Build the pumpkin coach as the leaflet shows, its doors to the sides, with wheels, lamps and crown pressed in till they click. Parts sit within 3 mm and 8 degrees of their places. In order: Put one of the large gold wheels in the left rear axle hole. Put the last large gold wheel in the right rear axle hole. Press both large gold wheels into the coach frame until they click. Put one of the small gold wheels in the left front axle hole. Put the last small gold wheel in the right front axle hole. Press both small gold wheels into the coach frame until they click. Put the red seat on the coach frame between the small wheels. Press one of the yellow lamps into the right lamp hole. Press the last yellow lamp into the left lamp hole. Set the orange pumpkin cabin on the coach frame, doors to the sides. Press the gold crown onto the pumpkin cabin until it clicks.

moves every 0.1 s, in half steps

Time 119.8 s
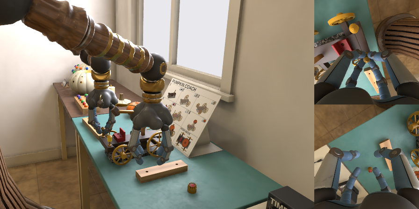C516 R499599440500600500569500572065t500458679i543500679m500543679r457500679e432488371 L447607511501600500441500419016t500518678i518501679m500483678r483501679e411542609

L496478501t500505499i506499499m500495500r494499499
L497458507t500503500i504499500m500497501r495499500e513480505
L503452532500504500500t500509500i510499500m500492501r490500500e510474527
L511456561500506500500t500512501i512500501m500488501r488500501e496476550
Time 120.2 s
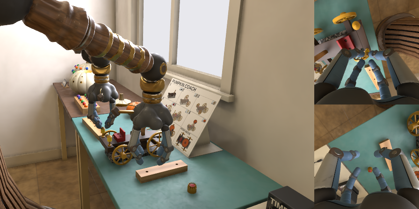C516 R499600440500600500569500572065t500458679i543500679m500543679r457500679e432488371 L447600514501600500440500420026t500523678i523500678m500478678r477500679e412538612

L515474591500508500500t500516501i516500500m500483500r485500500e480482570
L519490612500508502500t500517500i517500500m500482500r483500500e468484582
L521498620500508502500t500517500i518500500m500481500r482500500e460484584
L523500620500508500500t500517500i518500500m500481500r481500500e459482580
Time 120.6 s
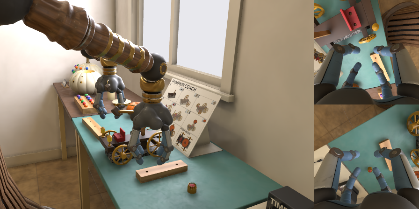C516 R499599441500600500569500572065t500458679i543500679m500543679r457500679e432488371 L452597537501600499436500423067t500545678i543500678m500458678r458500679e405535630

L521500618500508500500t500517500i518500500m500481500r481500500e459478576
L521500618502508502500t500518500i518500500m500481500r481500500
L523498620502508500500t500518500i519500500m500482500r482500500
L521498620502508500500t500517500i519500500m500482500r482500500e455478560
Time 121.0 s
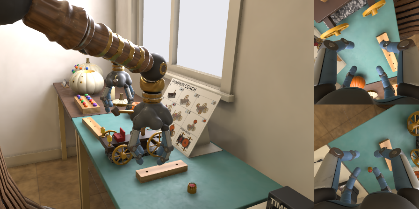C516 R499599440500600500569500572065t500458679i543500679m500543679r457500679e432488371 L457597563501600499431500428113t500567679i565500679m500435679r435500679e394531647

L521498620500508500500t500514500i516500500m500484500r484500500e458472556
L521498618500508500500t500508500r490500500e462472551
L521500620502508500500e462476545
R498498500 L523500620502508500500e465476538
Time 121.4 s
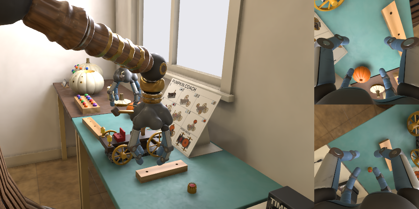C516 R499600440500600500569500572065t500458679i543500679m500543679r457500679e432488371 L462597589501600499426500433141t500580679i580500679m500420679r420500679e384525659

L523500620500508500500e468476533
L521504618500508500500e470478531
L521510618502508500500e476482523
L520516616502508500500e481486518
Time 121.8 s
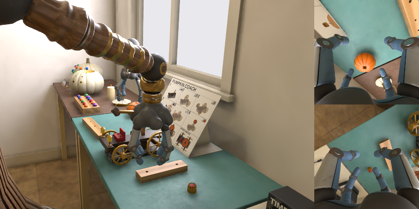C516 R499599440500600500569500572065t500458679i543500679m500543679r457500679e432488371 L468599616500600499422499438142t500581679i580500679m500419679r420500679e376520666

L519524610502508500500e486490513
L517528601502506500500e491496506
L511534563502504498500e498506498
L503538524
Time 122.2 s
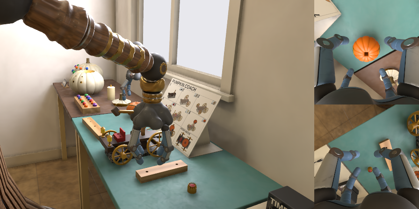C516 R499599440500600500569500572065t500458679i543500679m500543679r457500679e432488371 L472605636500600499419499442142t500581679i580500679m500419679r420500679e373520668

L497524505
hold
hold
L498500498500500500500
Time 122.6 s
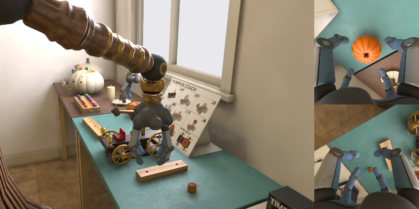C516 R499600440500600500569500572065t500458679i543500679m500543679r457500679e432488371 L472608637500600500419500442142t500581679i580500679m500419679r420500679e373521668

L498500500
L498502500
L498518500
L498538500
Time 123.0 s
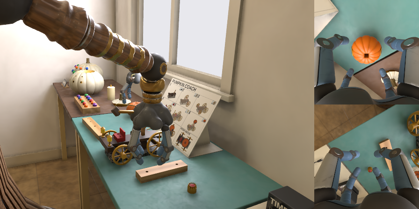C516 R499600440500600500569500572065t500458679i543500679m500543679r457500679e432488371 L472609637500600500419500442142t500581679i580500679m500419679r420500679e373522667

L498552500
L498554500e509520484
L496548501
L496538501t500496500i497500500m500503500r503500500
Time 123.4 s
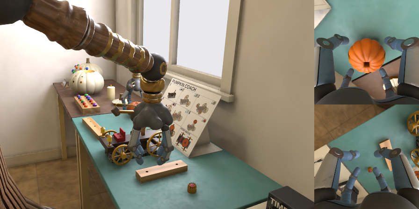C516 R499599440500600500569500572065t500458679i543500679m500543679r457500679e432488371 L472622637500600500419500442142t500581679i580500679m500419679r420500679e374527664

L496522501t500490500i491500500m500509500r508500500
L498508502t500487500i488500500m500513500r512500500
Li488500500m500512500r512500500
Lt500490500i488500500m500512500r512500500
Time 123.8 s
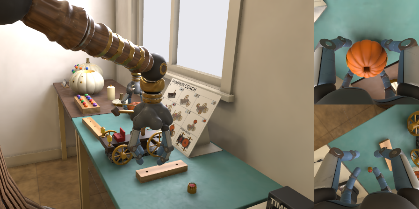C516 R499599440500600500569500572065t500458679i543500679m500543679r457500679e432488371 L472625637500600500419500442120t500569679i570500679m500430679r429500679e374529663

Lt500498500i497500500m500504500r504500500
Lt500492499i488500499m500514499r513500499
Lt500485497i479500496m500524496r523500496
Lt500483497i476500495m500526495r526500495
R498498502t500503500i496500499m500497500r502500500 L496496501
R509504502t500505500i494500499m500495500r508500500 L496490501i477500496m499525496
